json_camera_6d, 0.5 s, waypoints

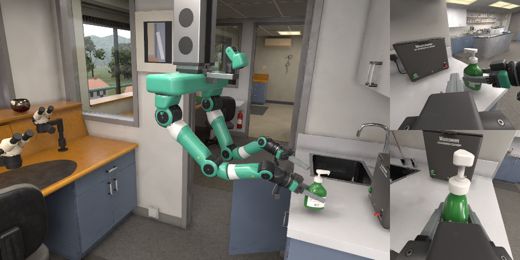R 509 271 1069, 90 44 2, -11 27 -96, 49. L 496 166 1163, 57 42 -71, -81 14 -57, 0. Base. Camera 1559, 3 -96 -28
{"right": {"position": [0.509, 0.271, 1.069], "rotation": [0.428, -0.856, -0.291, -0.112, 0.270, -0.956], "gripper": 0.049}, "left": {"position": [0.496, 0.166, 1.163], "rotation": [0.137, -0.895, -0.425, -0.812, 0.144, -0.565], "gripper": 0.000}, "base": [0.000, 0.000, 0.000]}

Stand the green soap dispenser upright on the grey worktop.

{"right": {"position": [0.531, 0.292, 1.081], "rotation": [0.428, -0.856, -0.291, -0.112, 0.269, -0.957], "gripper": 0.039}, "left": {"position": [0.495, 0.153, 1.122], "rotation": [0.099, -0.915, -0.391, -0.858, 0.121, -0.500], "gripper": 0.000}, "base": [0.000, 0.000, 0.000]}
